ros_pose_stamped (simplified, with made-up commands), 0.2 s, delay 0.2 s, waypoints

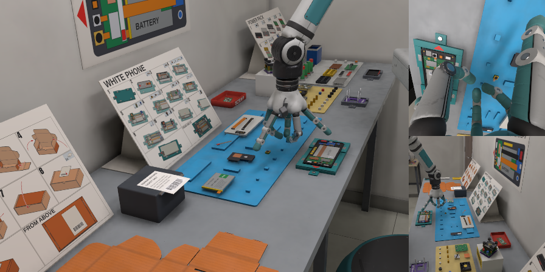R 498 201 63, 1 1 -100, 51 -86 0, 18, tips 0 -17 132, 112 -36 131, 10 14 133, -10 14 133, -113 -37 129. Base. Camera 519 1361 576, 16 -90 -39, -99 -15 -6
pose: {position: {x: 0.4983, y: 0.2007, z: 0.0632}, orientation: {x: -0.965, y: -0.262, z: -0.004, w: 0.003}}
gripper: {position: 0.0184}
thumb: {thumb_x: 0.0000, thumb_y: -0.0172, thumb_z: 0.1321}
index: {index_x: 0.1115, index_y: -0.0360, index_z: 0.1305}
middle: {middle_x: 0.0101, middle_y: 0.0139, middle_z: 0.1327}
ring: {ring_x: -0.0103, ring_y: 0.0138, ring_z: 0.1326}
little: {little_x: -0.1127, little_y: -0.0369, little_z: 0.1292}
base: {forward: 0.0000, left: 0.0000, turn_left: 0.000}

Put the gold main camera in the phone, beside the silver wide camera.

pose: {position: {x: 0.5493, y: 0.1716, z: 0.0546}, orientation: {x: -0.970, y: -0.242, z: -0.009, w: 0.000}}
thumb: {thumb_x: 0.0000, thumb_y: -0.0173, thumb_z: 0.1321}
index: {index_x: 0.1132, index_y: -0.0366, index_z: 0.1294}
middle: {middle_x: 0.0100, middle_y: 0.0145, middle_z: 0.1327}
ring: {ring_x: -0.0108, ring_y: 0.0136, ring_z: 0.1325}
little: {little_x: -0.1118, little_y: -0.0365, little_z: 0.1301}
base: {forward: 0.0003, left: -0.0002, turn_left: 0.000}
